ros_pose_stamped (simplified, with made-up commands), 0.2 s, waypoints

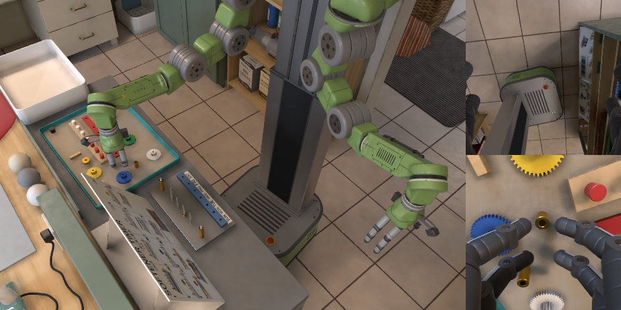R 576 -261 36, 0 -1 -100, -42 -91 0, 21, tips 18 -18 146, 18 19 146, -18 18 147, -18 -18 147. L 245 555 125, 0 0 -100, 96 -29 0, 126, tips 18 74 147, 18 -74 147, -18 -74 147, -18 74 147. Base. Camera 975 592 1135, -48 -42 -77, -68 74 2
right_pose: {position: {x: 0.5759, y: -0.2611, z: 0.0358}, orientation: {x: 0.976, y: -0.218, z: 0.001, w: 0.003}}
right_gripper: {position: 0.0208}
right_thumb: {thumb_x: 0.0184, thumb_y: -0.0181, thumb_z: 0.1464}
right_index: {index_x: 0.0184, index_y: 0.0187, index_z: 0.1463}
right_middle: {middle_x: -0.0184, middle_y: 0.0179, middle_z: 0.1467}
right_ring: {ring_x: -0.0184, ring_y: -0.0182, ring_z: 0.1467}
left_pose: {position: {x: 0.2449, y: 0.5547, z: 0.1255}, orientation: {x: -0.803, y: -0.596, z: 0.002, w: 0.001}}
left_gripper: {position: 0.1261}
left_thumb: {thumb_x: 0.0184, thumb_y: 0.0740, thumb_z: 0.1466}
left_index: {index_x: 0.0184, index_y: -0.0741, index_z: 0.1465}
left_middle: {middle_x: -0.0184, middle_y: -0.0741, middle_z: 0.1465}
left_ring: {ring_x: -0.0184, ring_y: 0.0741, ring_z: 0.1465}
base: {forward: 0.0000, left: 0.0000, turn_left: 0.000}

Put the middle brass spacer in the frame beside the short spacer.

right_pose: {position: {x: 0.5760, y: -0.2608, z: 0.0256}, orientation: {x: 0.976, y: -0.217, z: 0.001, w: 0.002}}
right_thumb: {thumb_x: 0.0184, thumb_y: -0.0182, thumb_z: 0.1464}
right_index: {index_x: 0.0184, index_y: 0.0186, index_z: 0.1463}
right_middle: {middle_x: -0.0184, middle_y: 0.0178, middle_z: 0.1463}
right_ring: {ring_x: -0.0184, ring_y: -0.0180, ring_z: 0.1463}
left_pose: {position: {x: 0.2450, y: 0.5549, z: 0.1254}, orientation: {x: -0.803, y: -0.596, z: 0.002, w: 0.001}}
